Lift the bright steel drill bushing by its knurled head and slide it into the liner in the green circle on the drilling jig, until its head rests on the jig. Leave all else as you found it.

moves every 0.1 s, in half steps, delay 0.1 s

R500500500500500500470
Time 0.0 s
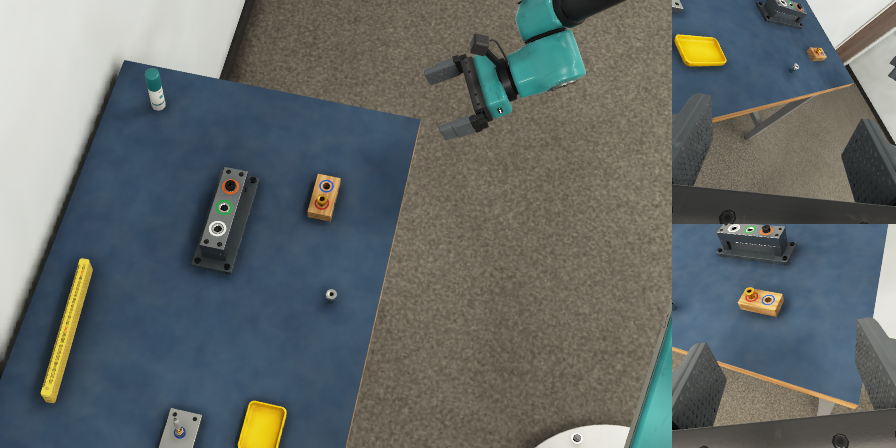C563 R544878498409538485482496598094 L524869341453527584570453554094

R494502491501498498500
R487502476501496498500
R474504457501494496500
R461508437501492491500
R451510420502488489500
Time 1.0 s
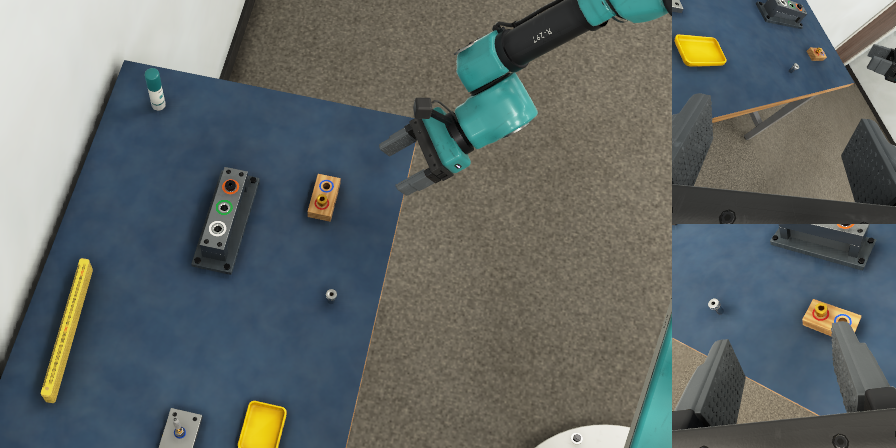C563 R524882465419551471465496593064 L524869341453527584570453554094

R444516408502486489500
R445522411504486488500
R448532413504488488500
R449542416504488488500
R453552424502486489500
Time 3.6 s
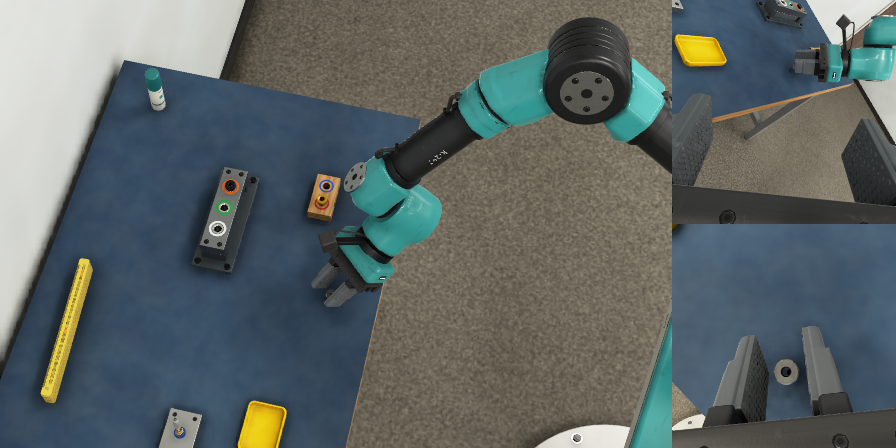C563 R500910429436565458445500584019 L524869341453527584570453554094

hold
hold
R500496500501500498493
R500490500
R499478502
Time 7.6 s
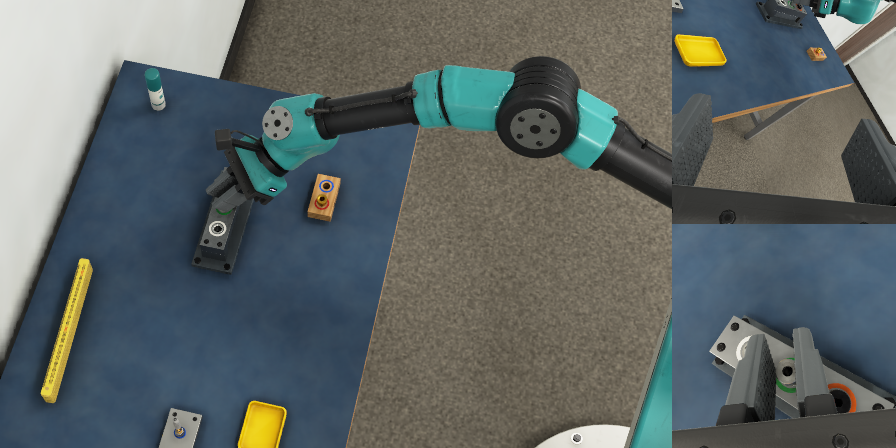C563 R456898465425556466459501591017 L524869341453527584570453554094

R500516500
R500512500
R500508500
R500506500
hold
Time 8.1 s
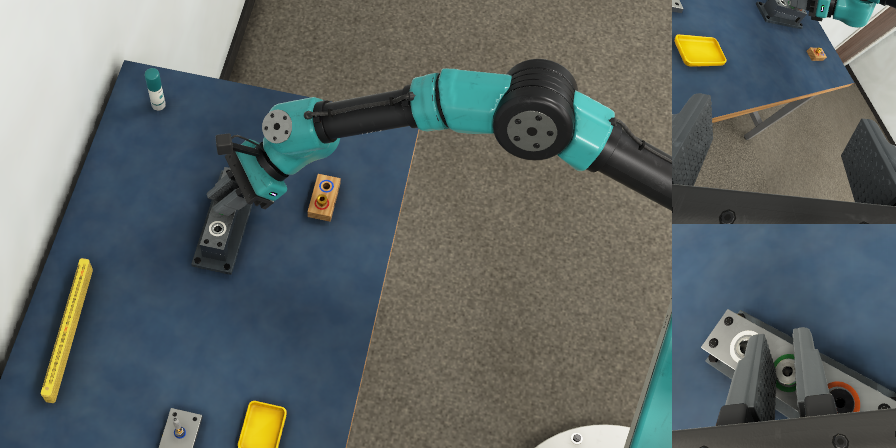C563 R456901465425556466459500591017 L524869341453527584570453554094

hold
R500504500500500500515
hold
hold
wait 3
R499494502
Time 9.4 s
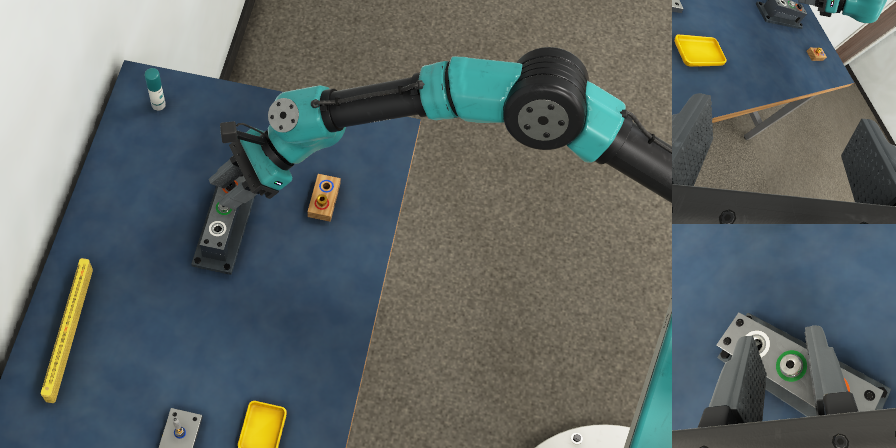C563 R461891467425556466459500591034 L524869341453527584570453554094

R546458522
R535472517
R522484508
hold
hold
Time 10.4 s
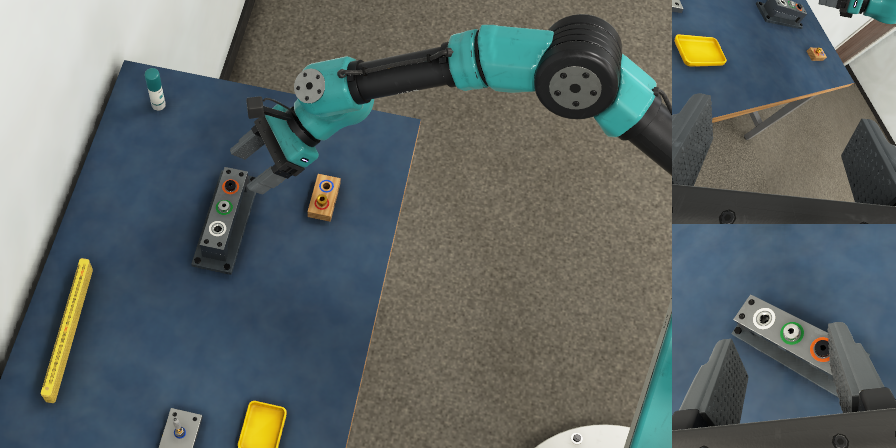C563 R469884470425556466459500591060 L524869341453527584570453554094

hold
hold
hold
hold
hold
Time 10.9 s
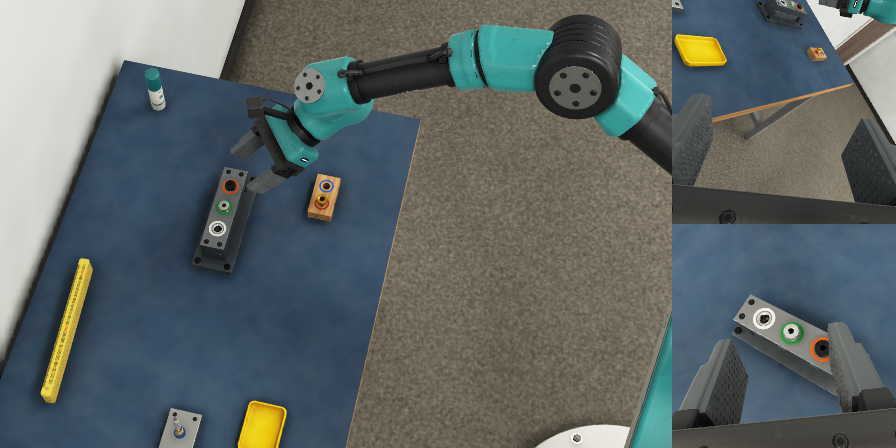C563 R469884470425556466459500591060 L524869341453527584570453554094

done
